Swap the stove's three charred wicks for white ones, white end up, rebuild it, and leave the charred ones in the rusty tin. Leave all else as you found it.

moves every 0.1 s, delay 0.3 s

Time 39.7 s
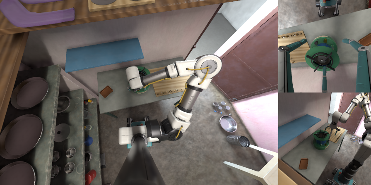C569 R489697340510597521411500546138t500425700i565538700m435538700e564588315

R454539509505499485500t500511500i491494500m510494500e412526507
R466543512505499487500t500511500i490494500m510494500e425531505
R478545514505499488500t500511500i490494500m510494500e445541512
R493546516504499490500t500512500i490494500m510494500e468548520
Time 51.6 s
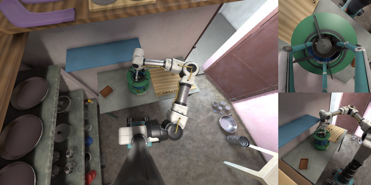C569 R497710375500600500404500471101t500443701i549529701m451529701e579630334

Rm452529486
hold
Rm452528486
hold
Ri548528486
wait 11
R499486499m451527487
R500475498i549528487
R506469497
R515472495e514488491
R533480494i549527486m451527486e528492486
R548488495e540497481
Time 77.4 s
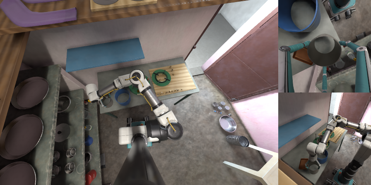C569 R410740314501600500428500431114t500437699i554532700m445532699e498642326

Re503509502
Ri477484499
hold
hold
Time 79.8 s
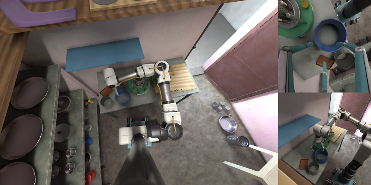C569 R449719342499600500428500431092t500448699i546526700m455526699e543632340

R554490535
R554491536
R554493536e543502492
R554496535e539501491
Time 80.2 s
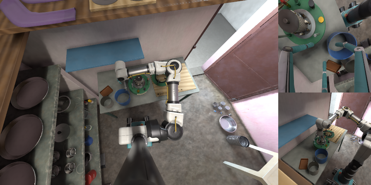C569 R469715355500600500428500431089t500449699i544525700m456525699e561631339

R549499532
R541503527
R527510518
R514515509
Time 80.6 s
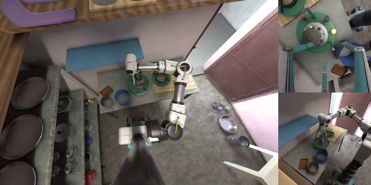C569 R488713368500600500428500431089t500449699i544525700m456525699e575632336

R504512502
hold
hold
hold
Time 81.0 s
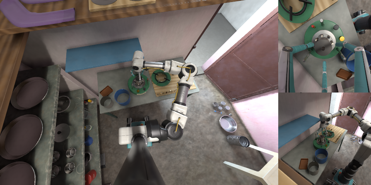C569 R497717374500600500428500431089t500449699i544525700m456525699e579635335

R499506499
R499514500
R499519500
R500519501
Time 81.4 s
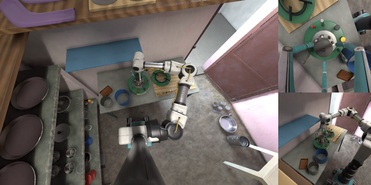C569 R497718375500600500428500431089t500449699i544525700m456525699e579635335

R500516500
R499514499t500503500i498499500m503499500
R499509499t500509500i493496500m507496500
R499505499t500512500i490494500m510494500
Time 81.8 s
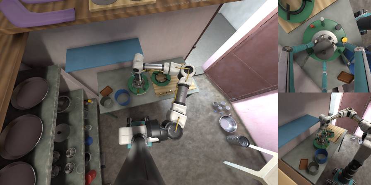C569 R497725375500600500428500431089t500449699i544525700m456525699e579639336

Rt500512500i490494500m510494500
Rt500501500i499499500m501499500
Rt500505499i493496499m506496499
R499498499t500511498i485491497m515491497
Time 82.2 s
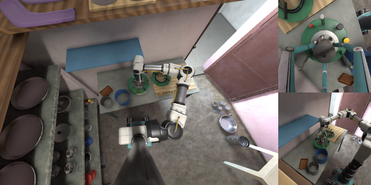C569 R497728375500600500428500431070t500459699i537521700m464521699e579641336

R499490499t500517497i478488495m522488495e500493499
R499479499
R499466499i480488495
R499459498
R499461499
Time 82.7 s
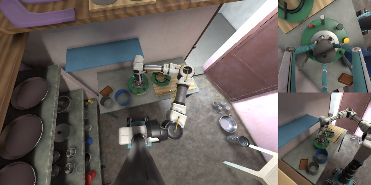C569 R497726375500600500428500431066t500462699i534520699m466520699e579639336

R499469499
R499481499
hold
hold
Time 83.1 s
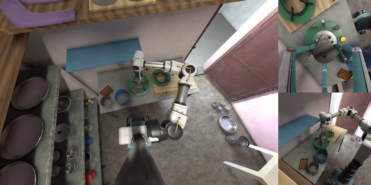C569 R497714375500600500427500431066t500462699i535520699m466520699e579634335

hold
R499487499e499491498
R499474499
R499457499
R499448497
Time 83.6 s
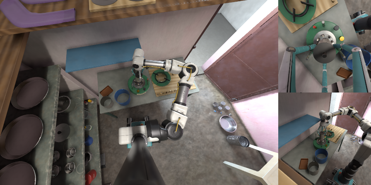C569 R497711375500600500428500431066t500462699i535520699m466520699e579632334

R503446494
R508452488e508480490
R518468480e521485486
R526486472e531493484
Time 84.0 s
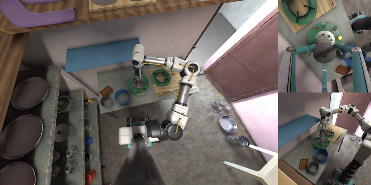C569 R497697375500600500428500431066t500462699i535520699m466520699e579624332

R533508466e541504482
R536523464
R536535464
R534541465
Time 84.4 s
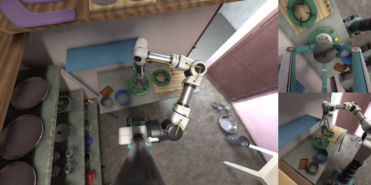C569 R504687368500600501428500431066t500462699i535520699m466520699e589621327

R531545467
R529548469e535525481
R526550471
R525552473
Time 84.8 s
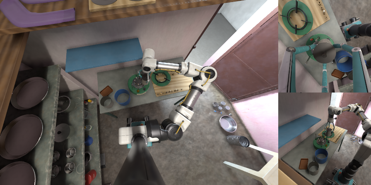C569 R516698358500600501427500431066t500462699i535520699m466520699e600626322

R522554475
R520555478
R517557481e517530488
R514556484e514528489
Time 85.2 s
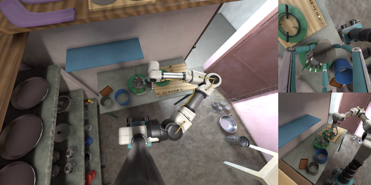C569 R527718347500600500428500431066t500462699i535520699m466520699e613638315

R509551489i480487495m519487495e509525493
R505544493e504523497
R501532497e502516499
R500523498
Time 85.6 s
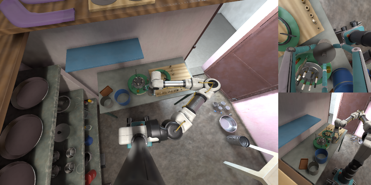C569 R533738341500600500428500431066t500462699i535520699m466520699e618648312

R499512499
hold
hold
hold
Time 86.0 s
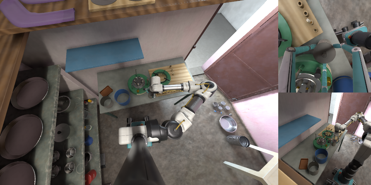C569 R534750340500600500428500431065t500462699i534520699m466519699e617653313

R499498499t500512498i485490497m515491497
Rt500504499i495497499m505497499
R499497499t500499500i501500500m499500500
R499496499t500499500i501501500m499501500
R499487499t500498500i501501500m499501500
R499476499t500498500i502501500m498501500
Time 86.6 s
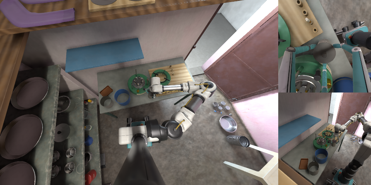C569 R534751340500600500428500431068t500460699i535520699m465520699e617653313

R499465499t500494500i505502500m495502500
R499460499t500491500i509505500m492505500
R495459503500501500500i507504500
R489461508500502500500t500495500i504502500e493479504
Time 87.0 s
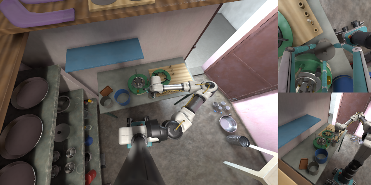C569 R534744340500600500428500431074t500457699i538522699m462521699e618650312

R480460516500504500500t500498501
R472458522500505499500t500503501i497499500m503498500
R466458527500505499500t500510500i493496500m508495500
R462460531499505500500t500512500i489494500m510494500
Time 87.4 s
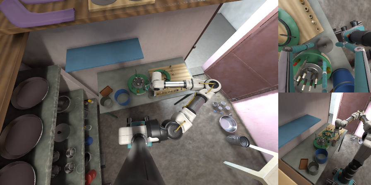C569 R531731343500600501426500433090t500449699i545526699m456525699e616643313

R460466534500505500500t500512500i490494500m510494500
R459474535500505500500t500512500i490494500m510494500e460484525
R461488533500505500500t500512500i490494500m510494500e462491523
R465503529500505500500t500512500i490494500m510494500e467500520
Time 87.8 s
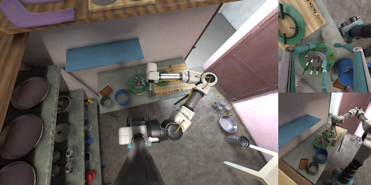C569 R518717353500600500422500438066t500461700i535520700m466520699e604635322

R474523521501504500500t500512500i489494500m510494500e476511516
R483536514501504500500t500505500i490494500m509495500
R492538506t500505500i495497500m504498500
R497532502501502501500t500501500
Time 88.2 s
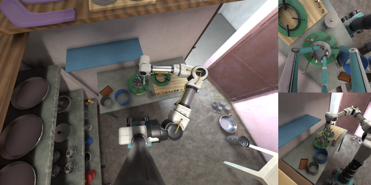C569 R507717364501600499418500442037t500477700i523513700m478512699e590634330

R499519499t500507498i494497498m506497498
Rt500501500i499499500m502499500
Rt500504499i495497499m505497499
R499499499t500497501i502501501m498501501
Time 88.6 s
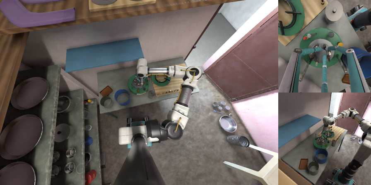C569 R505728366500600500417500445025t500482699i517509699m483510699e588640332

hold
R499500499
R499506499
R498512499
R498515499
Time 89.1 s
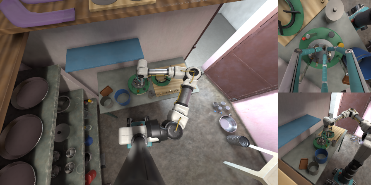C569 R505729366500600500417500445023t500482699i515509699m485509699e589640332

R499514499t500502500i498499500m502499500
R499510499t500505500i496498500m506496500
R499505499i496498500m503498500
R499502499t500505500i496498500m504498500
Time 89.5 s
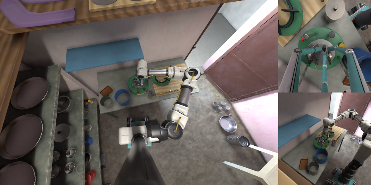C569 R504733366500600500417500445024t500481699i516509699m484509699e588643333

Rt500505500i496498500m504498500
Rt500501500i498499500m502499500
Rt500505498i493496497m507496497
Rt500501500i499499500m501500500
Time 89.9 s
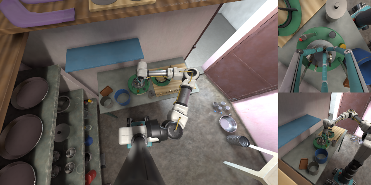C569 R504736366500600500417500445012t500488699i511506699m489506699e588644333

R499497499t500505499i495497498m505497499
R499487499t500508498i490494497m509495497
R499475499t500510496i487492494m513492494e502485497
R497462498500501500500
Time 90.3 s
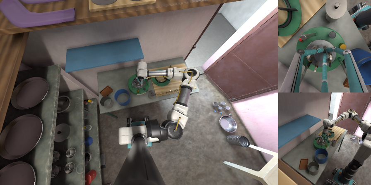C569 R504736366500600500417500445007t500490699i509505699m492505699e588644333

R493456497501502501500i488493495
R480457495501504502500
R465464493501506504500
R449476492502506505500e471490510
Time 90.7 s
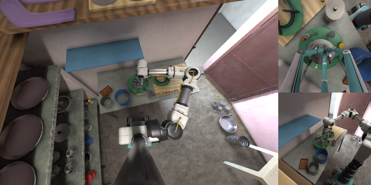C569 R504727366500600500416500445004t500491699i507504699m493504698e588638332

R439489490502507505500e463494513
R435500489503507505500e458498514
R434506489503507505500e458503513
R435512489503507506500e457507512
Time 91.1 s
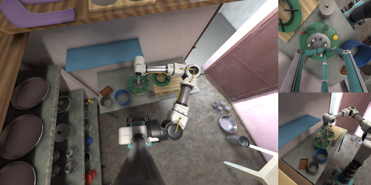C569 R491716364495600503413497451004t500491698i507504699m493504698e579633335

R436515489503507506500
R436517489503507506500
R436519489503507506500
R437520489503507506500
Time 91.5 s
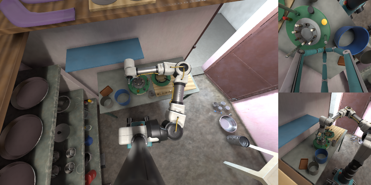C569 R468718361490599506409493458004t500491698i507504699m493504698e563634339

R438522489503508506500e452517503
R438523489503508506500e452517500
R438524489503507506500
R439525489503507506500
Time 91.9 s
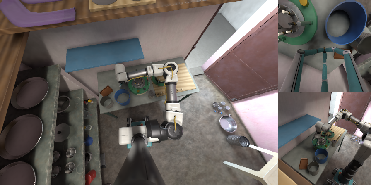C569 R446725357484598511407488466004t500491698i507504699m493504698e545641341

R439527489503507506500
R440528490503507506500e451526490
R441529490503507506500e451525487
R443530490504507506500e452526484
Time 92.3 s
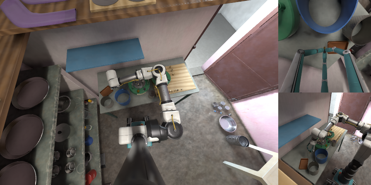C569 R424735354479597515405483475004t500491698i507504699m493504698e527649340

R446530490504507505500e453528480
R457529491503506505500e462526482
R469528493502504504500
R484526497
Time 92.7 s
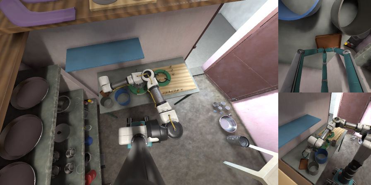C569 R404744351474594520404478482004t500491698i507504699m493504698e510657333

R493523498
R499514499
hold
R501501500
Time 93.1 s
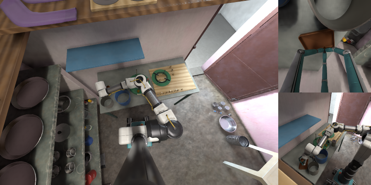C569 R393755349472593523404474486004t500491698i507504699m493504698e503665329

hold
hold
Ri487494495
hold
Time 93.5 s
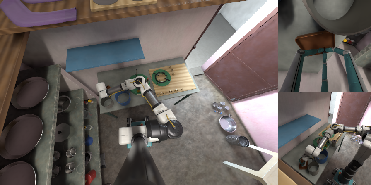C569 R393758349471593523404474486004t500491698i507504699m493504698e503666329

R501498499
R502499499
hold
hold
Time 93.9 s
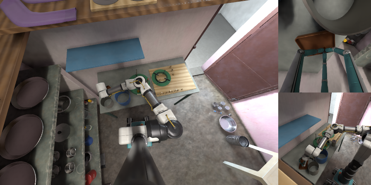C569 R393758349471593523404474486004t500492698i507505699m493504698e503666329

hold
R500498499t500506498i491495496m509495496
R500497499t500502499i497498499m503498499
Rt500499500i501500500m499500500
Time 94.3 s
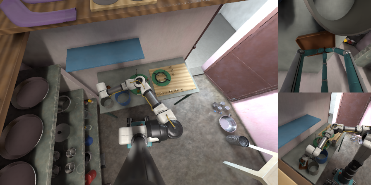C569 R394758349471593523404474486004t500492698i507505699m493504698e503666330

R500496499t500499500i501501500m499501500
R500487499t500498500i501501500m499501500
R500474500t500498500i502501500m498501500
R500458500t500494500i505503500m495503500e502475504
R501447499t500497500i503502500m497502500
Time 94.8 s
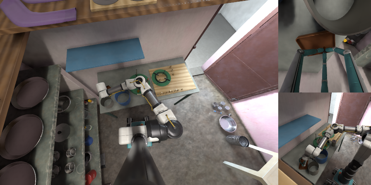C569 R394757349471593523404474486008t500490699i509506699m491505699e503665330

R506444498500499499500t500495501i505502501m495503501
R515446498499498498500
R530452499499497497500i503501500
R544458499498496497500t500499500i501501500e539469515
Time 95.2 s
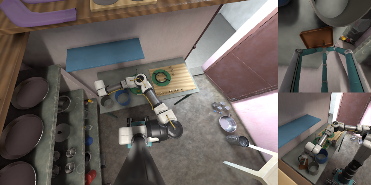C569 R394743350471593524405474486017t500485699i513508699m488507699e506656332

R555466498498495496500
R560472498498495496500m499500500
R562479497498495496500
R564482498498495496500
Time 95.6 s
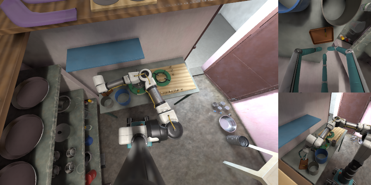C569 R405727350473594521404476483023t500482700i516509699m485509700e518646337

R564485498498495496500e557486506
R564487498498495496500e558488503
R564490497498496495500e558490500
R564490498498496495500e558491497
